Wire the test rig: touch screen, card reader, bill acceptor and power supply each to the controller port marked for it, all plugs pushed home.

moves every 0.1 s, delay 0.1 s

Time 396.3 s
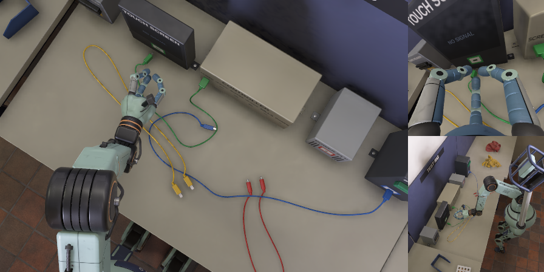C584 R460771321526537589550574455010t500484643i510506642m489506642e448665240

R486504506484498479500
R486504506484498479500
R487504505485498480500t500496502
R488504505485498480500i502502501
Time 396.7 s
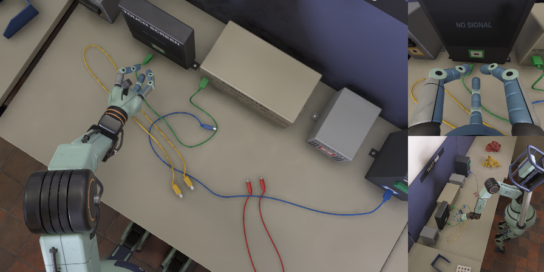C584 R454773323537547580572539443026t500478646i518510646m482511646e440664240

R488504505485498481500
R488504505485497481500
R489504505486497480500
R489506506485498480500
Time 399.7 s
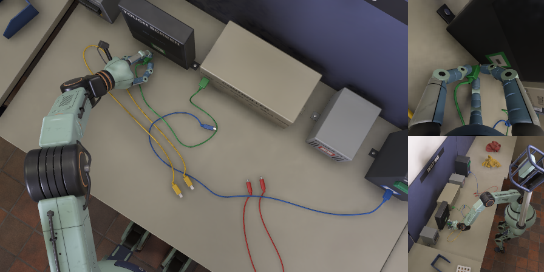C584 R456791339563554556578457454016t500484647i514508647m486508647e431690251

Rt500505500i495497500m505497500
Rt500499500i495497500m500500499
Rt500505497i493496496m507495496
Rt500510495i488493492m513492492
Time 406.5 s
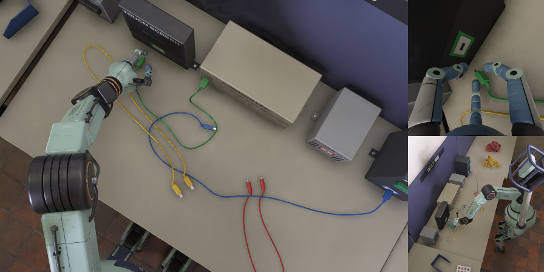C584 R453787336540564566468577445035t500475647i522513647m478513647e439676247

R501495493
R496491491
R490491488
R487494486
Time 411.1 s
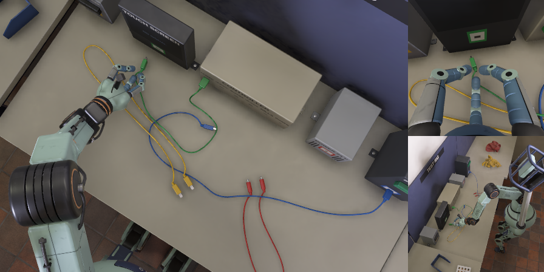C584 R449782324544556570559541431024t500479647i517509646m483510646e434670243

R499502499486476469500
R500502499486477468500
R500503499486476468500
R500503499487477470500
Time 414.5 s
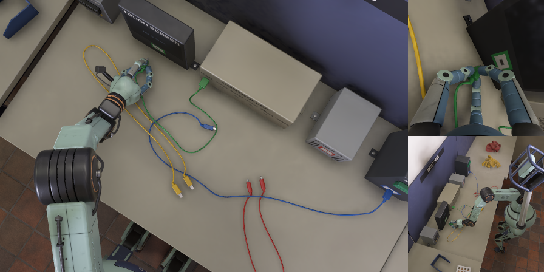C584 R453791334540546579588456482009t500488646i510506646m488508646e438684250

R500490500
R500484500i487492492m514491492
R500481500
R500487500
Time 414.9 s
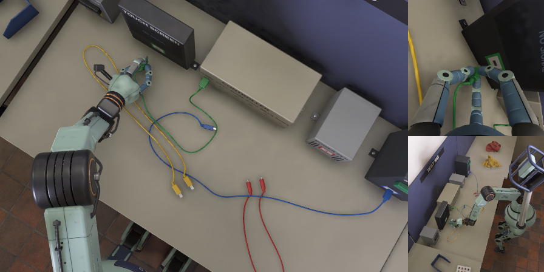C584 R453784334540546579588456482009t500488646i510506646m489508645e438678248

hold
hold
hold
R500497499503501505500t500514492i484490489m515488489
R501494497506502511500t500517490i481488486m519486486
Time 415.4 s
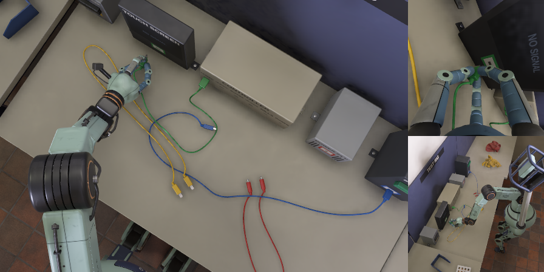C584 R453784334539546579588457482009t500488646i510506646m489508645e439677247

R501493496510503515500i480488486
R501493496512504518500t500517490m519486486
R501493496513505521500m519485486
R501493496514505522500
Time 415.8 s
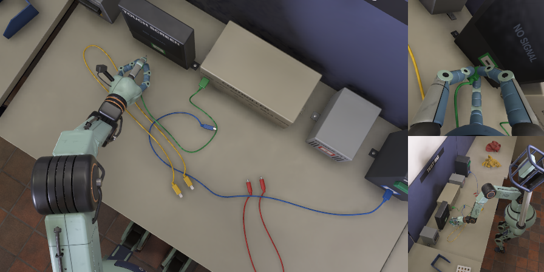C584 R454781332533543584595483472008t500489646i509505645m489508645e442674246

R501494495514506522500
R502494495514506522500
R501495495514505523500
R501496495514505523500
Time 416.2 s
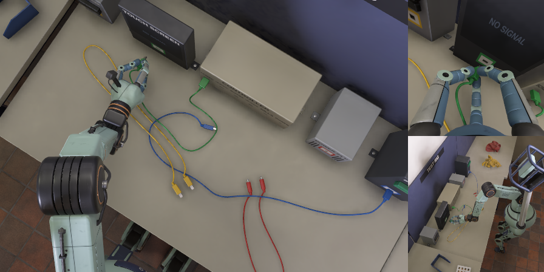C584 R454778330527535590591521465007t500489646i509505645m489508645e444675246

R501496494514505522500
R501497493514506522500
R502500493514506522500
R503504495515505522500t500518490i480488485m521487485
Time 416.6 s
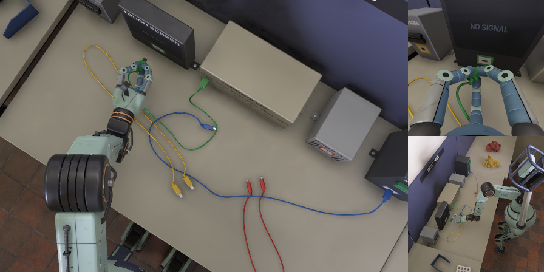C584 R454776328524524594575557466007t500489646i509505645m489508645e445678248

R504507498514505521500
R505507503512505519500
R505507506509504514500
R505507507506502509500
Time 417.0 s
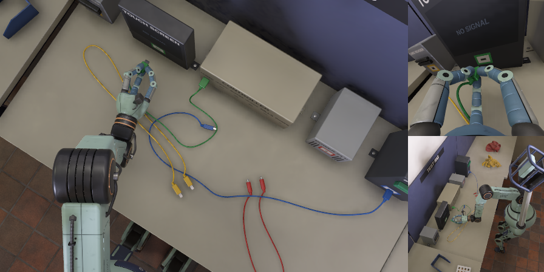C584 R456778328526513596551582475007t500489646i509505645m490508645e446686251

R504505505503501504500
R503503503
R501501501500500501500
hold
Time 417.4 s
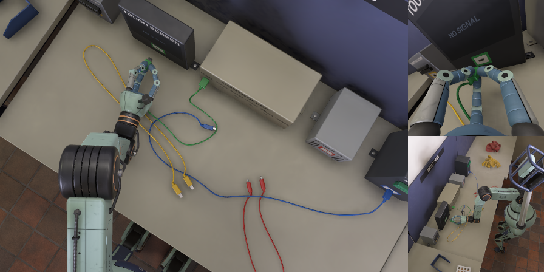C584 R458780330526511596545586478007t500489646i509505645m490509645e447689252

R500500500
hold
hold
R504504506503498502500
R508507512505496503500
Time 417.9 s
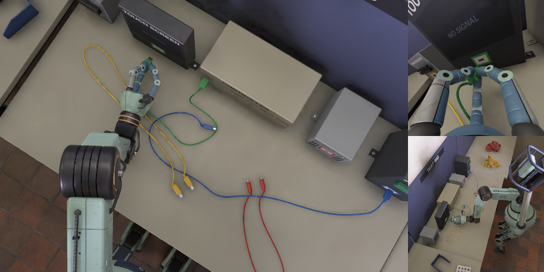C584 R458780330525511596545587478007t500489646i509505645m490509645e448690252

R510507514504497503500
R510504513502498502500
R507501510
R505501507
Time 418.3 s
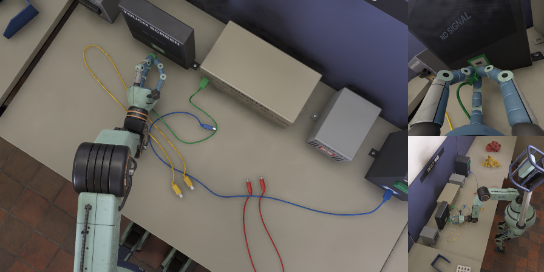C584 R462782336521507597542589484007t500489646i509505645m490509645e452695253

R502501504501500500500
R501501502
R502500501500499498500
R502499500499498497500
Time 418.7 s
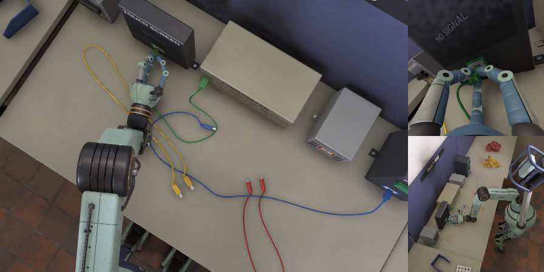C584 R463783338521506598544589485003t500490645i505502642m492510644e453696253

R500499500500498500500
R499500501502499503500t500512493i490495493m511486491
Rt500513492i488494492m512486490
R501500501500500500500t500498502i507504506m494496504
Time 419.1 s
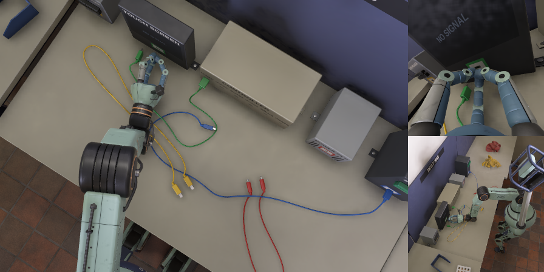C584 R463783338519505598543590487000t500492644i502501641m497509643e454696253

Rt500501499i502502502m498494500
Rt500510495i493497496m508488494
Rt500503499i501501501m501496499
Rt500503499i499500501m503497499
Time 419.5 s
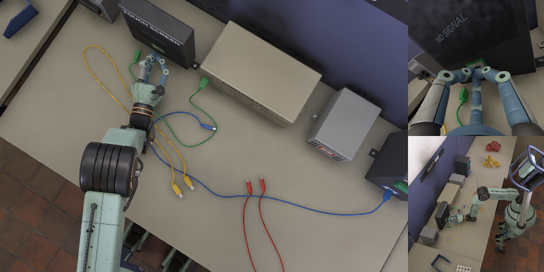C584 R463783338519505598543589487000t500491645i504502643m493505645e454696253

R499500499t500501500i502502502m501499500
R496497494498501502500t500497500i505503502m498501500
R492495489496502505500t500490501i512507503m491505501
R488495490493504508500t500485501i515509502m487508501
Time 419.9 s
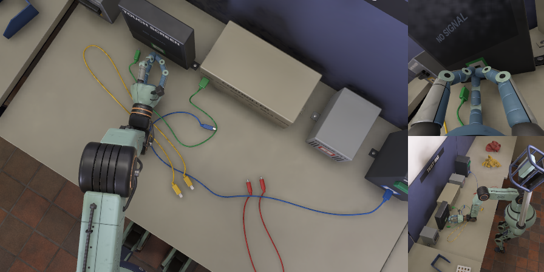C584 R462781336520509598540590484007t500487646i509505646m490506646e452693253

R487495494490505510500i513507501m488507501
R487496498489505512500t500493500
R486497501489505512500
R486498503488505512500i501501500
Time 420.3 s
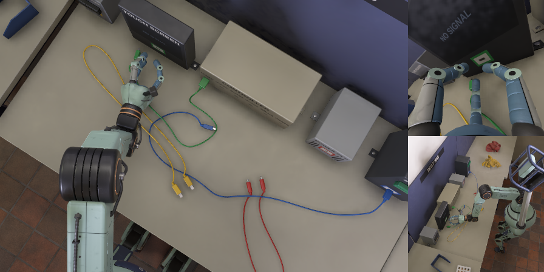C584 R457780334524525594525592469033t500475647i521512646m479512646e446681249

R486498504488505512500
R487498505489505512500
R487499505489505512500
R488501507489504512500
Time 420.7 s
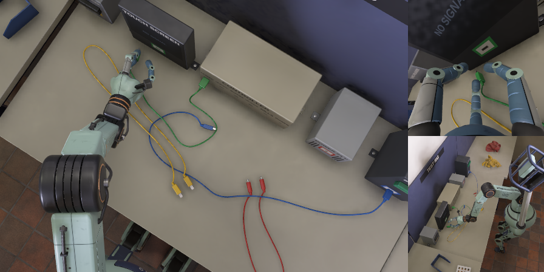C584 R450780336524547585503587451034t500475647i522513647m478513647e442673245

R490503508489505512500
R494507509490504511500
R498511510491503509500
R502513511495502505500
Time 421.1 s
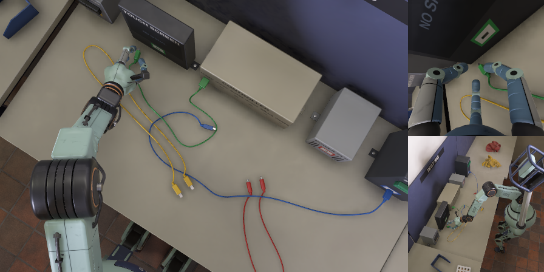C584 R447783339520561577488579440034t500475647i522513647m478513647e442673245

R502513510
R497508507
R492503504500500500500
R489500503
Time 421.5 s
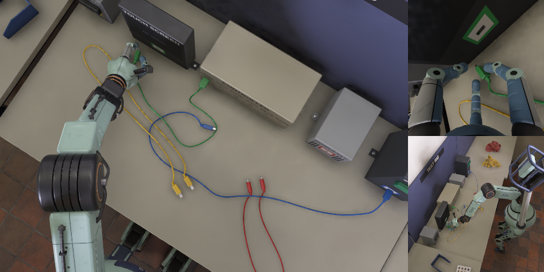C584 R446788342519564574485577438034t500475647i522513647m478513647e441677247

R488500503
R488500503
R489499502
R493495497
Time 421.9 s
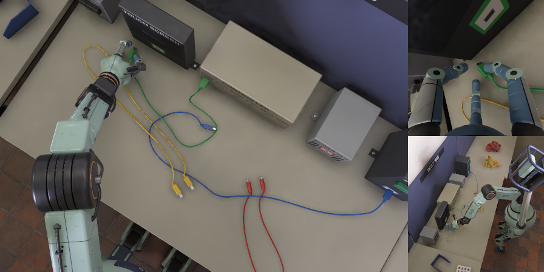C584 R440787344519564574484577438034t500475647i522512646m478513647e438677247

R497491491
R500491484
R502493481
R503495482
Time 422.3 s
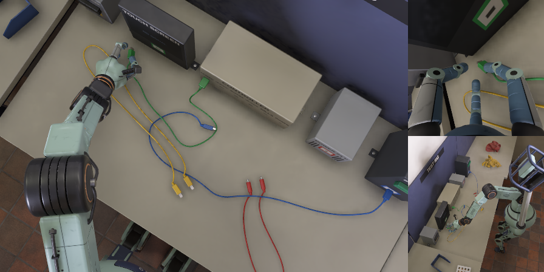C584 R440784337519564574484577438034t500475647i522513646m478513647e438672244

R502496484
R501498489
R501499495
hold
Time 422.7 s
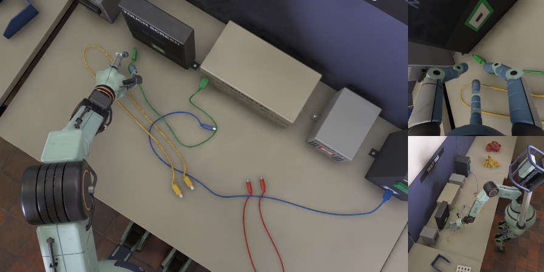C584 R441783333519564575484577438034t500475647i522513646m478513647e439669243

hold
hold
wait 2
R501500499497489485500t500504498i496497498m505497498
R501499498495478469500t500515494i482490492m518490492
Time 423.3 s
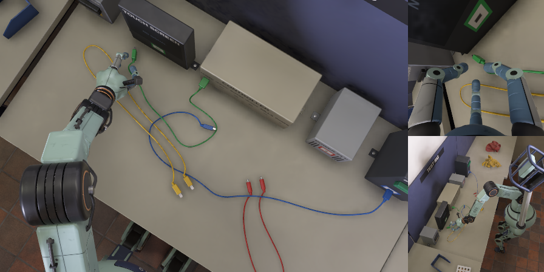C584 R441783333520563575495577436033t500475646i521512646m479512646e439669243

R502499498494474462500t500507498i492496497m508496497
R502499498493473461500t500515493i481489489m519489489
R503500498493473460500t500493504i508505505m492505505
R503501498493472460500t500492504
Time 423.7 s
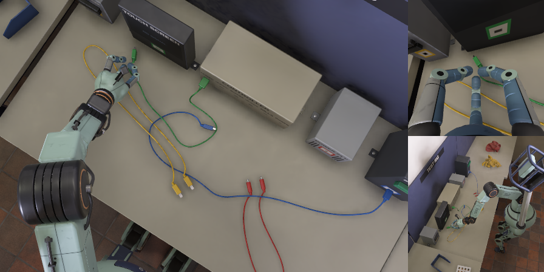C584 R442782332525557578561554441002t500488642i507504640m493504640e437670243

R503502498493472460500
R504502498494472461500
R503503498493472460500
R502503498493473461500
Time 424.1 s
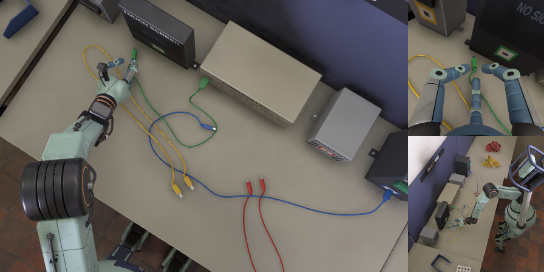C584 R444783331524551583595506469026t500478647i518511647m482511647e439673245

R502503499495477467500
R502502499496482474500
R501501499497488483500
R500501500498494491500
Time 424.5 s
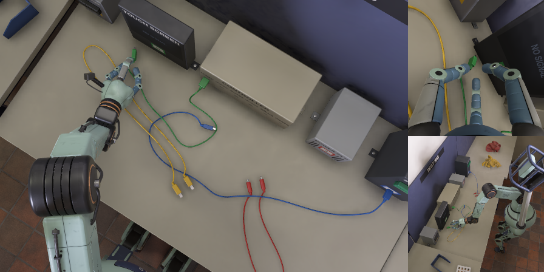C584 R444784331519547586591459502027t500478647i519511647m482511647e440674246

R500501500499497496500
hold
hold
hold
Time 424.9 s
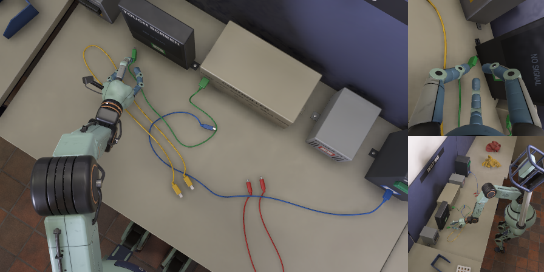C584 R444784331519547586590456505027t500478647i519511647m482511647e441674246

hold
R502501509497499500500
R504504518494499500500
R504508522494499500500
R504511521495499501500
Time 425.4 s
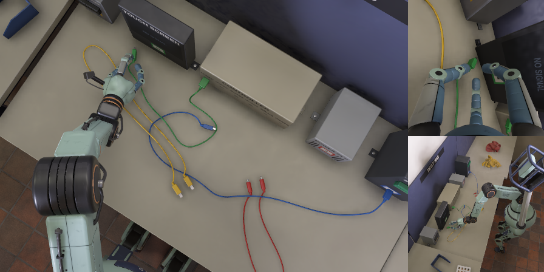C584 R445786337518552583589456509027t500478647i519511647m482511647e442676247

R503512515
R501511508499500500500
R500506504
hold
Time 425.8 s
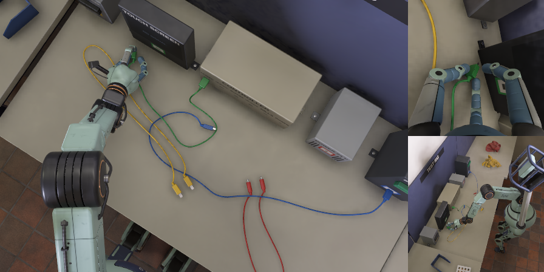C584 R446790341517555582590457510027t500478647i519511647m482511647e442681249

hold
Rt500505500i495497500m505497500
hold
Rt500505500i495497500m505497500
Rt500505500i495497500m505497500
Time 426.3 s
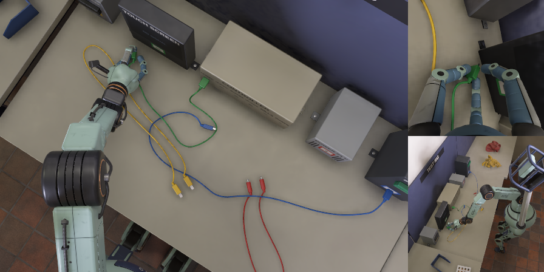C584 R446790341517555582590457510019t500482647i515509647m485509647e442681249

Rt500505500i495497500m505497500
Rt500505500i495497500m505497500
Rt500500499i495497499m501499499
Rt500502499i498498499m504497498
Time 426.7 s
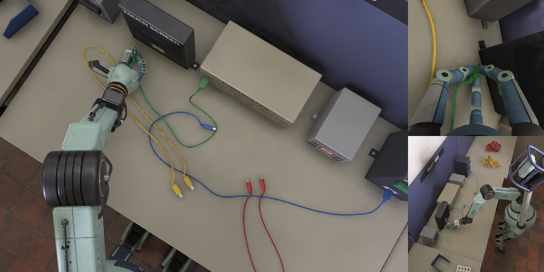C584 R446790341517555582590457510011t500486648i510506648m488508648e442680249

Rt500508496i492495495m510493494
Rt500513494i488493492m515490491
R500500500t500511495m513491492
R500495500
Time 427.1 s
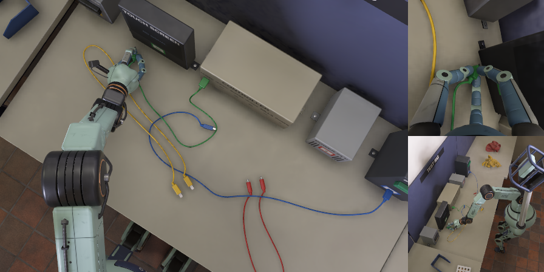C584 R446790341517555582590457510008t500487647i509505646m490507647e442680249

R500490500i490494494
R500484500
R500481500
R500487500
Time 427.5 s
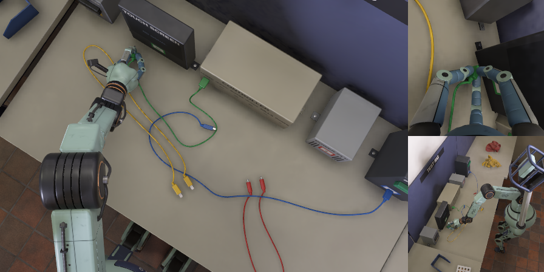C584 R446784341517555582590457510007t500487647i508505646m490507647e443676246

R500495501
hold
R500500500
R500500499500500501500
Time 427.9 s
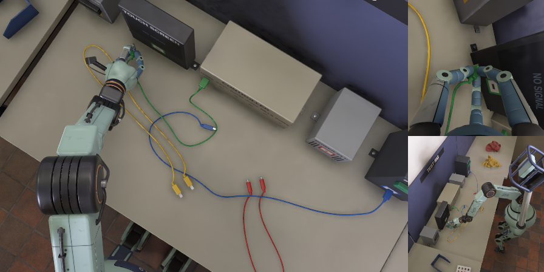C584 R446783342517555582590457510007t500487647i508505646m490507647e443675246

R501498497502502505500
R503496495504504509500i491495495m512490492
R504494493506505514500
R505493492508507518500
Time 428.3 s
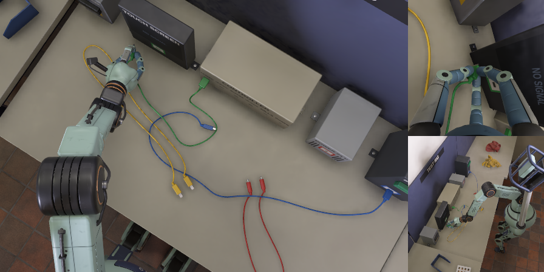C584 R447781340514552584595469504007t500487647i508505646m490507647e444673245

R505493491509508521500
R505494491509508522500t500511495i490494494m512489492
R505495492509509522500
R505496492509509522500
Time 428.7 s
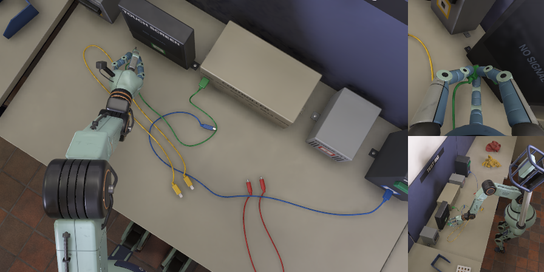C584 R449778336509545589599501489007t500486647i508505646m490507647e448672244

R504496492510509522500t500513494i489493494m514488491
R504496492510509522500t500514492i488493492m516487489
R504498491509509522500i487492492
R505499491509509523500t500515493
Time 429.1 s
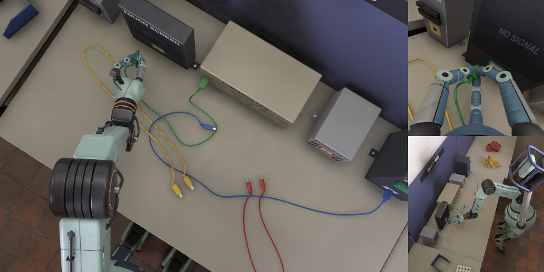C584 R451776333508536593592532480007t500487647i508505646m490507647e450673245

R505499491510509523500
R505499491510509523500
R505501491510509522500
R506503491509509522500
